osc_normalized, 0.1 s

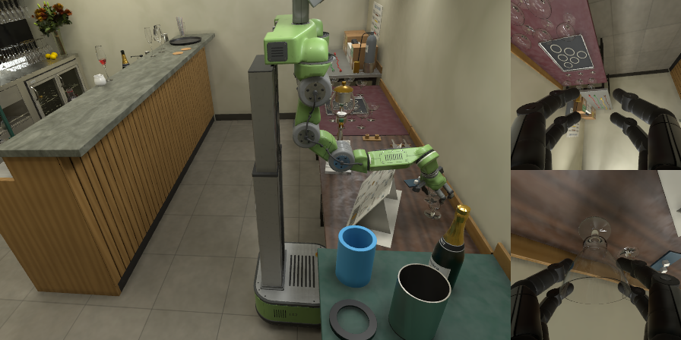R 603 -121 146, 43 26 -86, -51 86 0, 55, tips 19 -36 146, 18 34 146, -18 39 146, -18 -40 147. L 59 820 527, 16 69 -71, -97 23 0, 42, tips 18 29 147, 18 -29 147, -18 -28 146, -18 28 146. Base. Camera 53 -1322 1022, -15 83 -53, 99 13 -7

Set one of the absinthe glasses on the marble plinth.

[-0.001, 0.019, 0.087, -0.001, 0.002, 0.069, 0.37, 0.000, 0.000, 0.000, 0.000, 0.000, 0.000, 0.000, 0.000, 0.000, 0.000, 0.000, 0.000, 0.000, 0.000, 0.000, 0.000, 0.000, 0.000, 0.33, 0.000, 0.000, 0.000, 0.000, 0.000, 0.000, 0.000, 0.000, 0.000, 0.000, 0.000, 0.000, 0.000, 0.000, 0.000]
